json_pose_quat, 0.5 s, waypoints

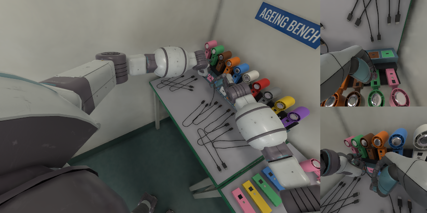R 809 100 107, 18 69 -71, 97 -25 0, 0, tips 25 47 134, 30 62 135, 9 56 79. L 945 185 133, 99 -8 -11, 12 19 97, 0, tips 22 -48 153, 25 -69 155, 9 -55 79. Base. Camera 107 39 743, 48 31 -82, 54 -84 0
{"right": {"position": [0.809, 0.100, 0.107], "rotation": [0.235, -0.730, -0.565, -0.303], "gripper": 0.000, "thumb": [0.025, 0.047, 0.134], "index": [0.030, 0.062, 0.135], "middle": [0.009, 0.056, 0.079]}, "left": {"position": [0.945, 0.185, 0.133], "rotation": [0.535, 0.493, 0.556, 0.401], "gripper": 0.000, "thumb": [0.022, -0.048, 0.153], "index": [0.025, -0.069, 0.155], "middle": [0.009, -0.055, 0.079]}, "base": [0.000, 0.000, 0.000]}

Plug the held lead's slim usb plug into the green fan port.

{"right": {"thumb": [0.025, 0.057, 0.129], "index": [0.030, 0.053, 0.129], "middle": [0.009, 0.055, 0.079]}, "left": {"position": [0.948, 0.183, 0.133], "rotation": [0.536, 0.493, 0.556, 0.401], "thumb": [0.023, -0.064, 0.147], "index": [0.027, -0.053, 0.149]}}
